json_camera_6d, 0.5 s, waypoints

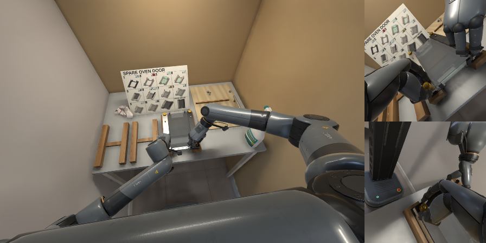R 83 121 782, 0 57 82, -81 49 -33, 24, tips 17 27 123, 25 68 125, 6 67 125, -13 40 66. L -82 139 767, 2 58 82, 2 82 -58, 22, tips 17 -27 124, 25 -66 125, 6 -66 124, -13 -40 66. Base. Camera 760, 0 -57 -82
{"right": {"position": [0.083, 0.121, 0.782], "rotation": [0.590, 0.665, -0.457, -0.807, 0.487, -0.333], "gripper": 0.024, "thumb": [0.017, 0.027, 0.123], "index": [0.025, 0.068, 0.125], "middle": [0.006, 0.067, 0.125], "ring": [-0.013, 0.040, 0.066]}, "left": {"position": [-0.082, 0.139, 0.767], "rotation": [1.000, -0.024, -0.003, 0.018, 0.815, -0.579], "gripper": 0.022, "thumb": [0.017, -0.027, 0.124], "index": [0.025, -0.066, 0.125], "middle": [0.006, -0.066, 0.124], "ring": [-0.013, -0.040, 0.066]}, "base": [0.000, 0.000, 0.000]}

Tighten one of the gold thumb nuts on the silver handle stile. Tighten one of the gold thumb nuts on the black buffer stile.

{"right": {"position": [0.082, 0.119, 0.782], "rotation": [0.894, 0.366, -0.258, -0.447, 0.735, -0.509], "gripper": 0.023, "thumb": [0.017, 0.027, 0.123], "index": [0.025, 0.067, 0.125], "middle": [0.006, 0.066, 0.124], "ring": [-0.013, 0.041, 0.066]}, "left": {"position": [-0.082, 0.139, 0.768], "rotation": [0.884, -0.386, 0.265, 0.468, 0.725, -0.506], "gripper": 0.023, "thumb": [0.017, -0.027, 0.124], "index": [0.025, -0.067, 0.125], "middle": [0.006, -0.066, 0.124], "ring": [-0.013, -0.040, 0.066]}, "base": [0.000, 0.000, 0.000]}
